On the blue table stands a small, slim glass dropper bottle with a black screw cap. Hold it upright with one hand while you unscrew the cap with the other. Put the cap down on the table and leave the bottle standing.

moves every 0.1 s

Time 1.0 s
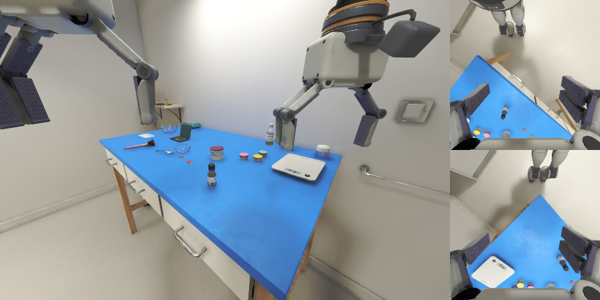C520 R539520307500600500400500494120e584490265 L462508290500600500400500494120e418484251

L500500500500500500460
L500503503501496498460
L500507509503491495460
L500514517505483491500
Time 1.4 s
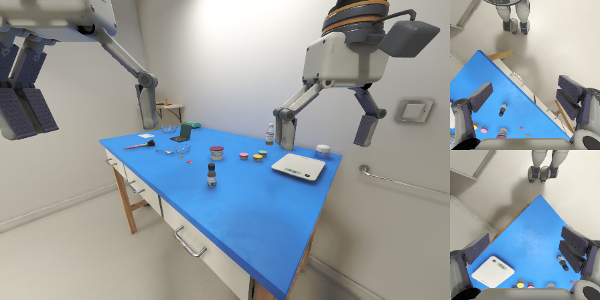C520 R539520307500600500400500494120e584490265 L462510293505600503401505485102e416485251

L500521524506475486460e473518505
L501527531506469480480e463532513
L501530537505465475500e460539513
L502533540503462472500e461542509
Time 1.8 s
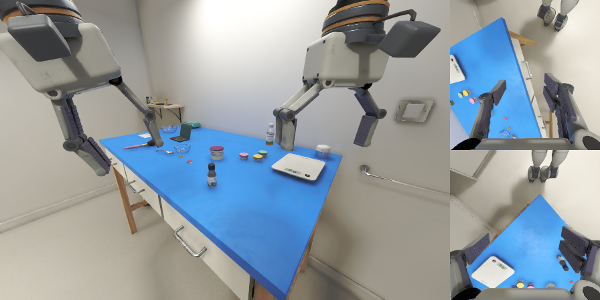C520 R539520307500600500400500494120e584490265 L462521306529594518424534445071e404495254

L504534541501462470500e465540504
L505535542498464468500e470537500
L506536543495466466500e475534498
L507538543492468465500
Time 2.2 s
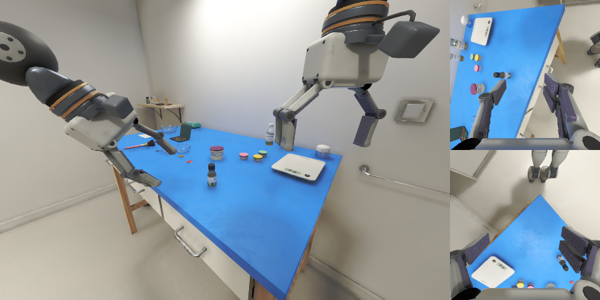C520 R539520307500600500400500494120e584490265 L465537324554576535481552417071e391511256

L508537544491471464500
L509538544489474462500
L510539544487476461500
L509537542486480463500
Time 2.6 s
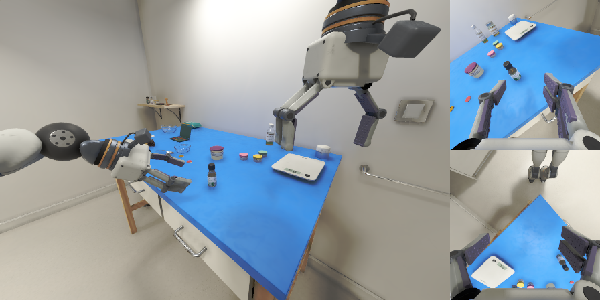C520 R539520307500600500400500494120e584490265 L469550340572553546531535412071e387524259

L508533538487484467500
L506528532490488473500
L505521524492492479500
L503512514495495487500
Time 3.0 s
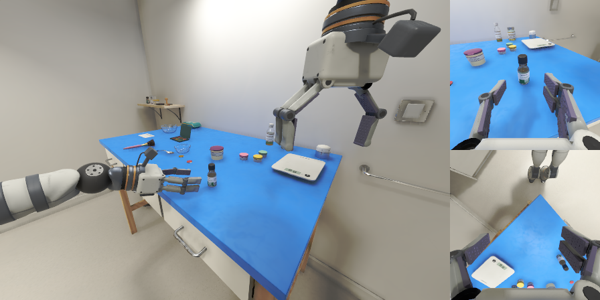C520 R539520307500600500400500494120e584490265 L472563354580529552554501416071e390540266

L501505506
hold
hold
L501501500
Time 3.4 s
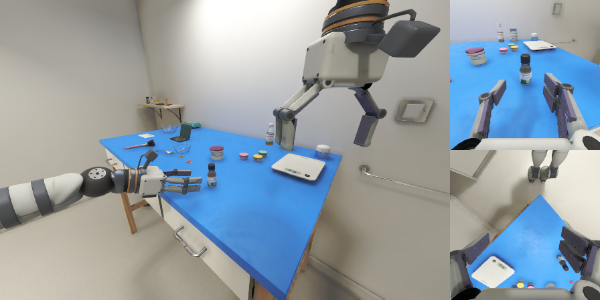C520 R539520307500600500400500494120e584490265 L472563354580528553556500417071e390542267

L505502503
L510503506
L518506511
L524508515
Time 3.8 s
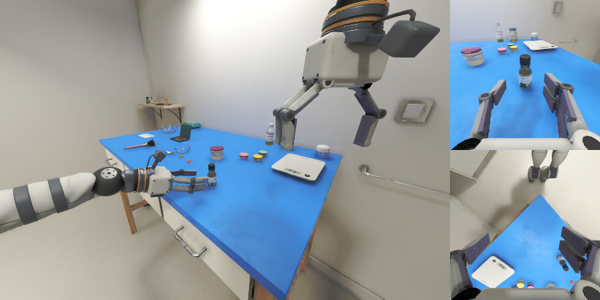C520 R539520307500600500400500494120e584490265 L477565358580528553555500417071e393543270

L527509517
L526509517
L520507513e518509514
L513505509e512508509
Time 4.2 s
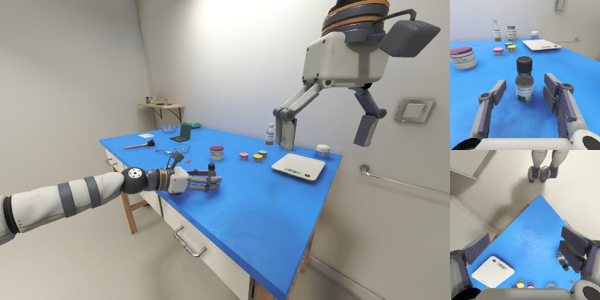C520 R539520307500600500400500494120e584490265 L487568364580528553555500417071e402545277

L506502504e506503504
Le502500501
hold
L500502500500500500460
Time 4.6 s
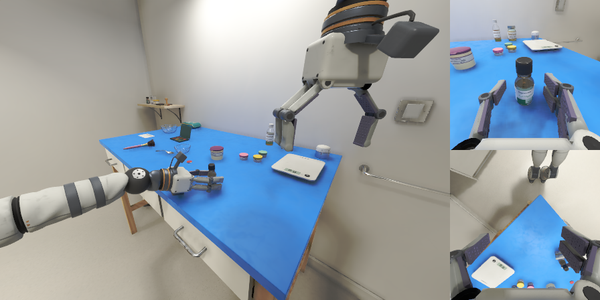C520 R539520307500600500400500494120e584490265 L488569365580528553555500417071e404546279

L500500501500500500460
L500500500500500500460
hold
L500500500500500500460
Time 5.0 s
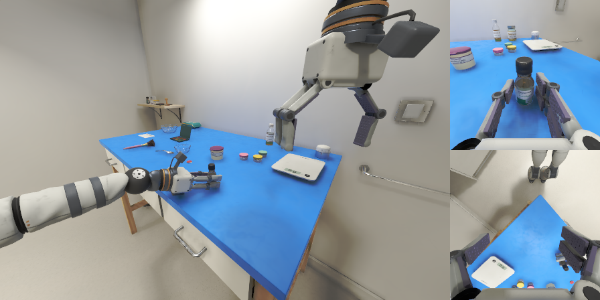C520 R539520307500600500400500494120e584490265 L488569365580528553555500417030e404546279

L500500501500500500460
hold
hold
hold
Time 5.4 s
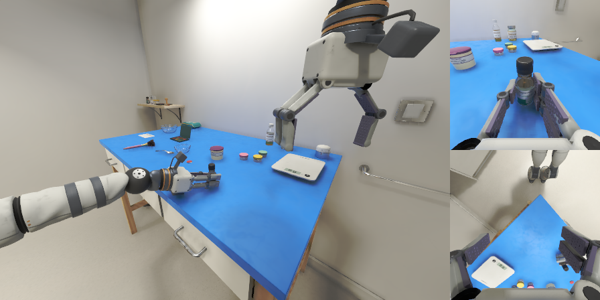C520 R539520307500600500400500494120e584490265 L488569365580528553555500417029e404546279

hold
R493502505500508500460 L501494498
R485504510500517500460 L503489494
R475508517500529500460 L507485486
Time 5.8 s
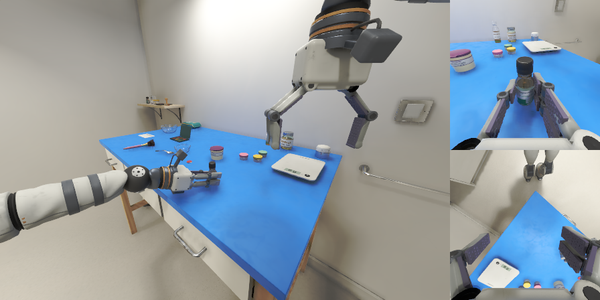C520 R535521310500600500401500510120e581489266 L489566363580528553556500417029e403544278

R469512522500539500500 L513485477
R464516525500547500500e463499514 L520488466
R464518525501550500460e463502515 L525493457
R466521524501551500460e464504513 L527498453
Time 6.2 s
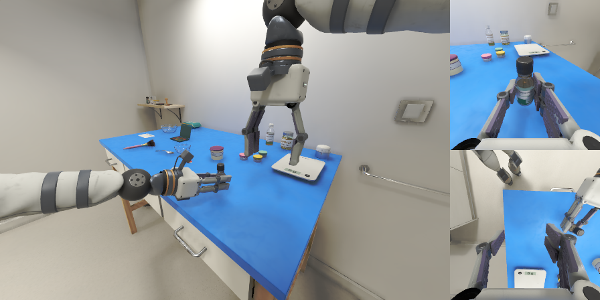C520 R521528320501600499429501571073e566488272 L497562348580527554556500417029e401531276

R469522522502551500469e466505510 L526500454
R473523520502549500500 L523502460
R477522517502545501500 L520502466
R484517512501535501500 L515501476
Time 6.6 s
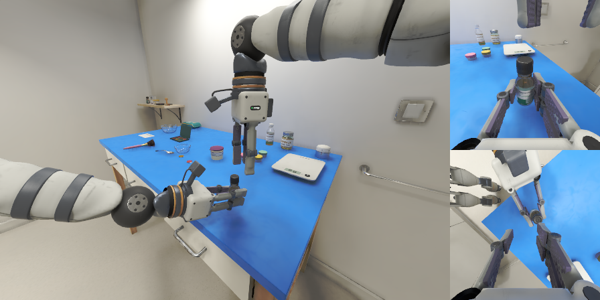C520 R510537328501600500489501599045e552491275 L506562332580528554556500417029e407516274

R490513507501524501500 L510501483
R495506504501512501500 L505500492
R498502501 L502500497
R500500500500501500500
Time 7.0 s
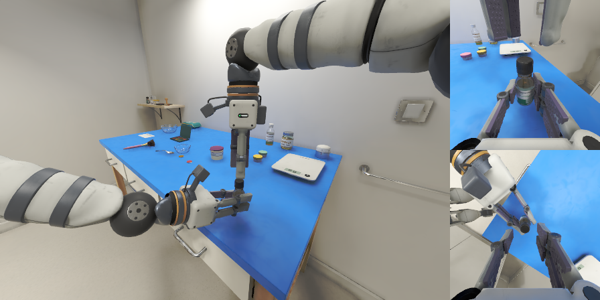C520 R508539329500600500505500600045e549492276 L508563329580528553556500417029e409513274

R500500500
hold
R500501500
R500504500
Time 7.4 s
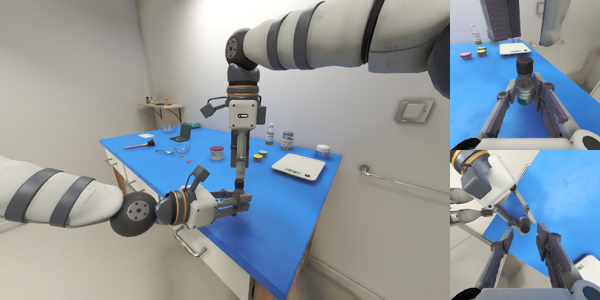C520 R508539329500600500505500600045e549492276 L508563329580528553555500417029e409513274

R500509500
R500515500
R500519500
R501517500e507503503
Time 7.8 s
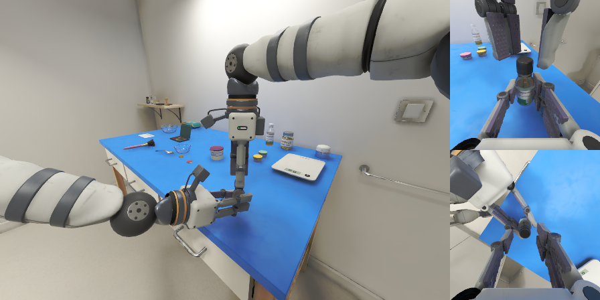C520 R508545329500600500505500600045e550492277 L508563329580528553555500417029e409513274

R501512500e506503503
R500506500
hold
hold
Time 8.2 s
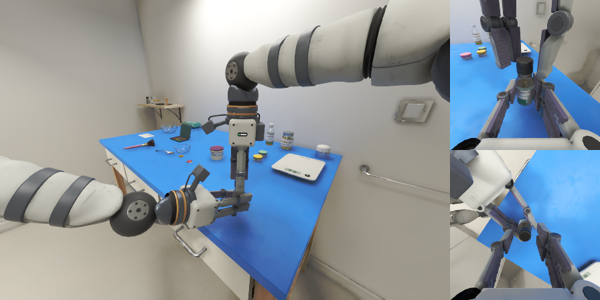C520 R508548329500600500505500600045e552493277 L508562329580528553555500417029e409513274

R500500500500500500460
R500500500500500500460
R500500500500500500460
hold
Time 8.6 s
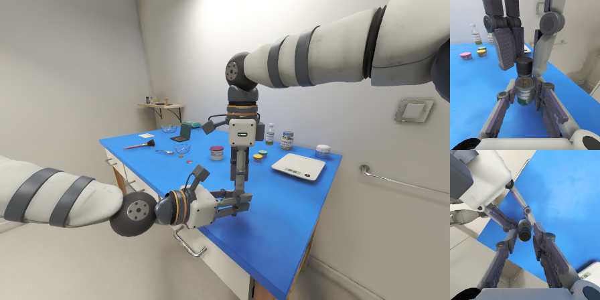C520 R508548329500600500505500600032e552493277 L508562329580528553555500417029e409513274

R500500500500500500468
hold
hold
hold
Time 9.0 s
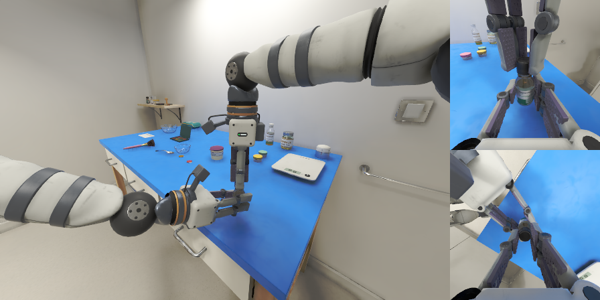C520 R508548329500600500505500600022e552493277 L508562329580528553556500417029e409513274

hold
hold
R500500500500486500500
R500500500500471500500
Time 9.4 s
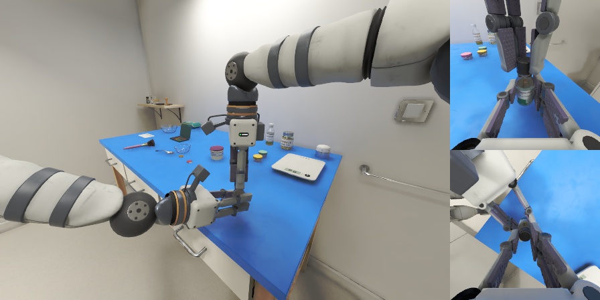C520 R508548329500600500493500600022e552493278 L508562329579528554556500417029e409513274

R500500500500457500500
R500499500500449500500e508508508
R500500500500445500500
R500500500500444501500 L500500500500501500500
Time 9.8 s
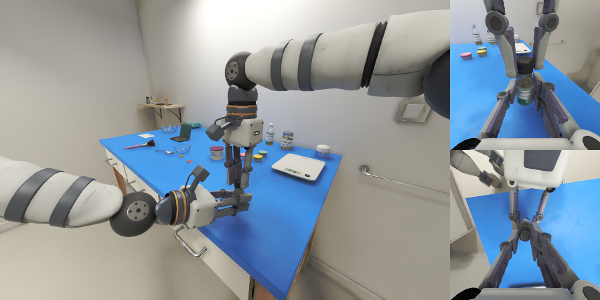C520 R508548329500600500428500569022e555496280 L508563329580528553555500417029e409514274

R500500500499445500500
R500499500500444500500e505509508
R500500500500444500500
R501500500499445500500
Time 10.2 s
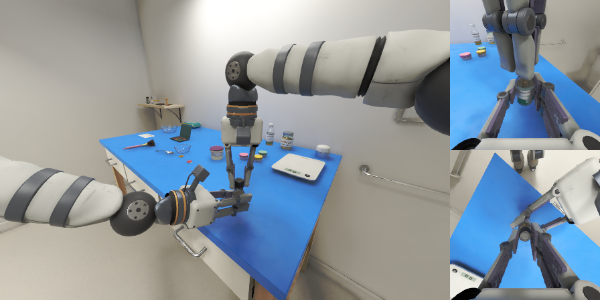C520 R508548329500600501400500496022e557499283 L508563329580528553555500417029e408514274

R500500500499445500500
R500500500499445500500e503509506
R500500500500444500500 L500500500
R500500500500444500500
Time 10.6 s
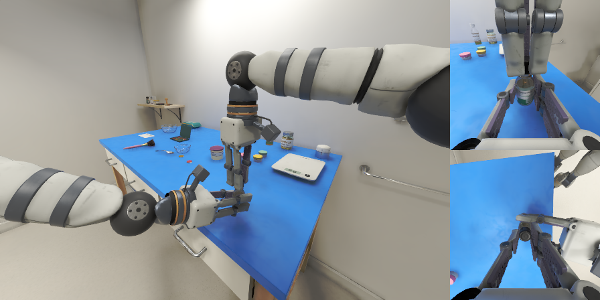C520 R508548329500600501433500425022e558502285 L508562329580528553555500417029e408514274

R500499500500444500500e501509507
R500499500499444500500
R501500500499444500500
R501499500500444500500
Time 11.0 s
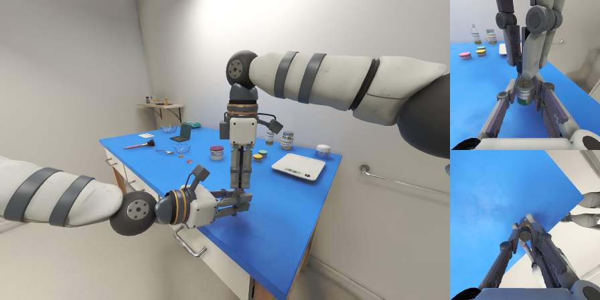C520 R508547329500600500508500400022e559505287 L508562329580528553555500417029e408513274

R500499500500445500500e501507504
R500500500500445499500
R500500500500444499500
R501500500500444500500
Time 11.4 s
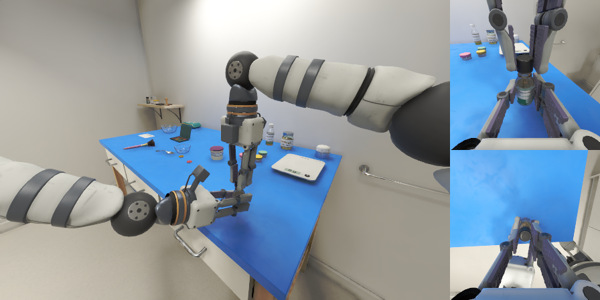C520 R508548329500600500570500429022e559508289 L508563329580528553555500417029e408514274

R501499500500444500500e499497499
R501499500500444499500
R500499500500444499500
R500499500500446500500
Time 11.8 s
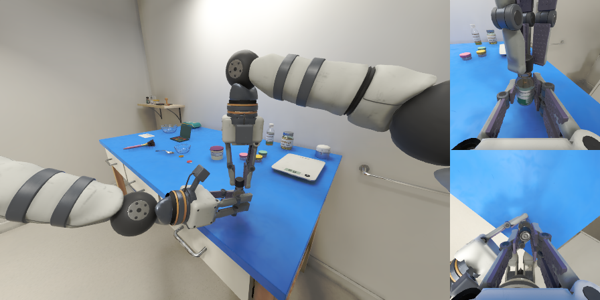C520 R508547329500600500599500511022e559507288 L508563329580528553555500417029e408514274

R500500500500453500500
R500499500500462500500
R500497500500478500500
R500494500
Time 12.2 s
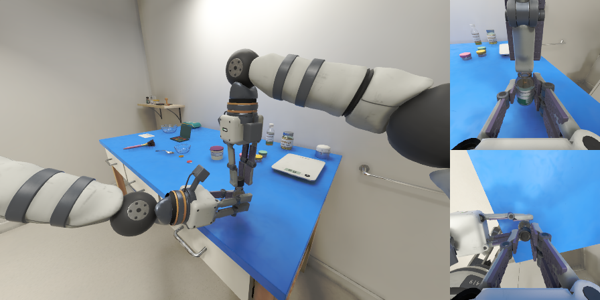C520 R508547329500600500585500553022e559508289 L508563329580528553555500417029e408514274

R500493500
R500493500
hold
hold
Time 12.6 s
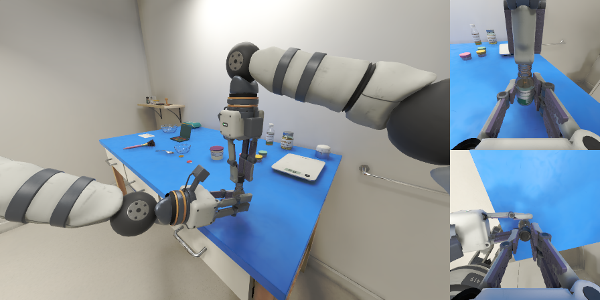C520 R508544329500600500585500553022e558507288 L508563329580528553555500417029e408514274

hold
R501496499 L500500500500499500500
R503494498500501500500 L499500501
R508497494500505500500 L497500505
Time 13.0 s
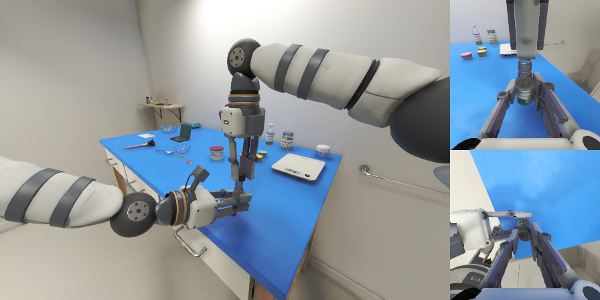C520 R509543329500600500585500552022e558506288 L508563330580528554556500417029e409514274

R513505491500509500500 L494499512
R516515490500512500500e527506500 L489499521
R516525490500513500500e528510501 L484498529
R514533491499512500500e526512501 L479499538
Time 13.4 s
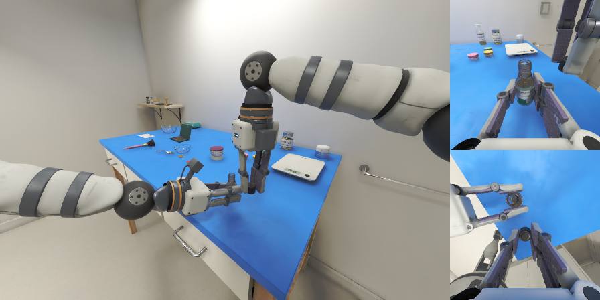C520 R515551324500600501593500537022e569508287 L503562339580528553555500417029e405519274

R511537492499509500500e521515503 L475499543
R508536495499506500500 L473501546
R505533497 L473504546
R503525499 L477509539
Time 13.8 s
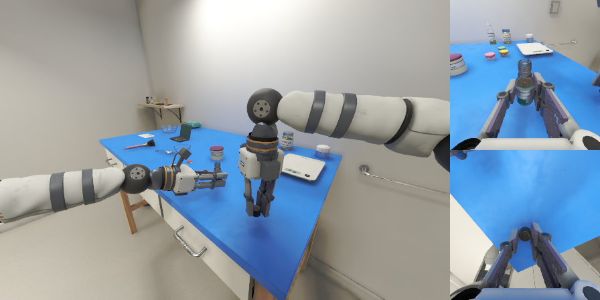C520 R519565322500600500595500530022e576514288 L492563358580528553555500417029e402536277

R501519499 L483512530
R501512499 L490513518
R501509500 L495511509
R500506500 L499508503
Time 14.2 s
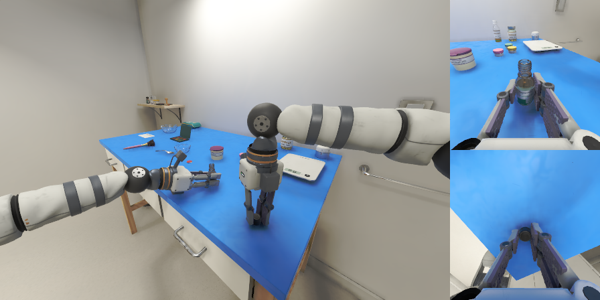C520 R519570322500600500595500530022e577516289 L488568365580528553556500417029e404546279

R500504500 L501505501
L501503500
hold
hold
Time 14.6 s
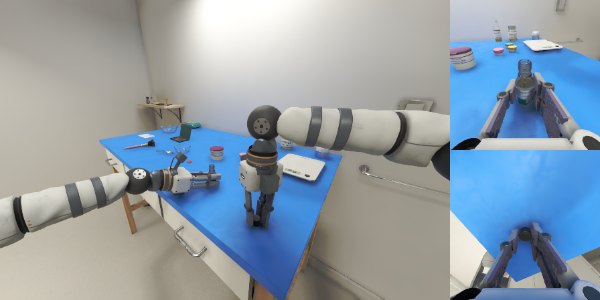C520 R519571322500600500595500530022e578517289 L488569365580528554556500417029e404546279

R499500500500500500523 L500502500500500500534
hold
hold
hold
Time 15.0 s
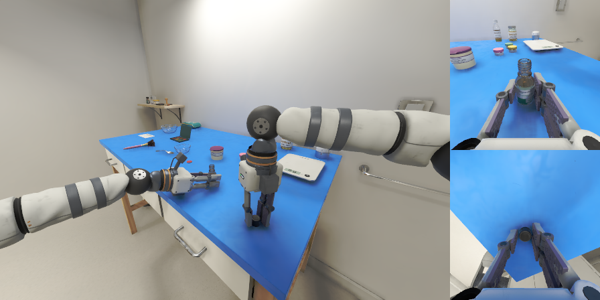C520 R519571322500600500595500530037e577517289 L488570365580528554556500417039e404547279

hold
hold
hold
hold
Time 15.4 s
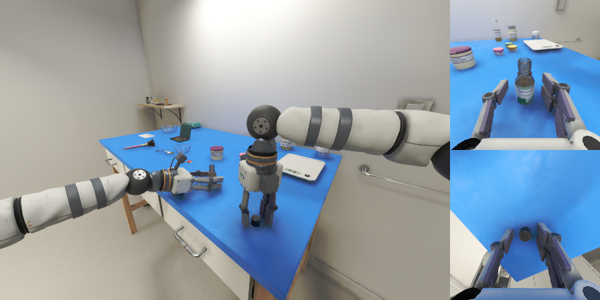C520 R519571322500600500595500530045e577517289 L488569365580528554556500417063e404547279

R501497500 L497498498
R501490500 L491496493
R501480498 L482491488
R501469495e499489494 L472486482
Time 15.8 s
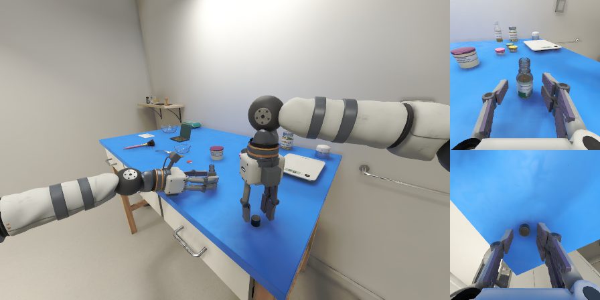C520 R519565322500600500595500530045e577515288 L483567361579528554556500417063e400545276

R503463491e500486493 L467480479e472493476
R505462487e502484491 L467477477
R505469485e503486491 L472479480
R504476488 L480481486
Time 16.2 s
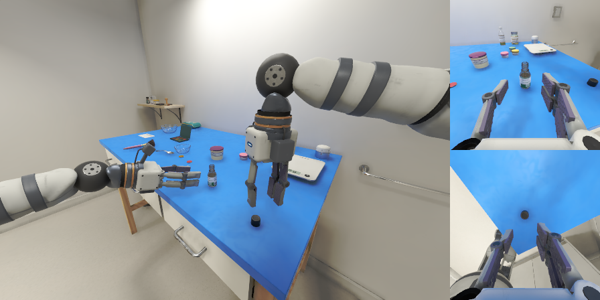C520 R521551317499600501595500530045e578508285 L471559354579527554556501417063e389541265

R503489493 L488491492
hold
hold
R500500500 L500500500
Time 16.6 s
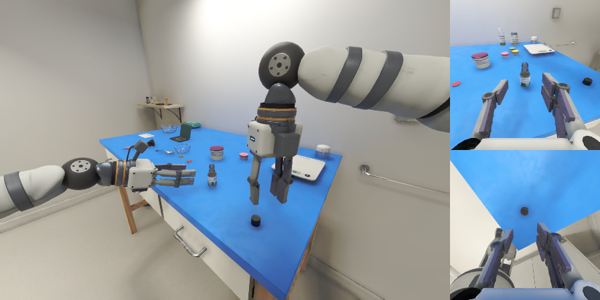C520 R521548315500600500595500530045e579507283 L468556351580528554556500417063e387540263

hold
hold
hold
hold
